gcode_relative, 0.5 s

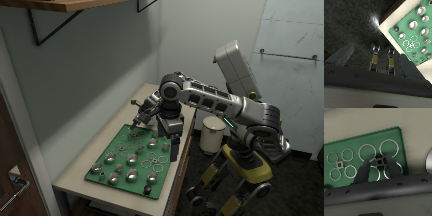R 485 -389 82, 41 -28 -87, -56 -83 0, 40. L 495 177 402, 0 0 -100, 0 -100 0, 110. Base. Camera 706 674 869, -30 -80 -52, -94 33 5

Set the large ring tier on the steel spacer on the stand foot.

T1 G91 G1 X2.2 Y1.7 Z-18.6 A-0.1 B0.1 C-0.8 S39.5
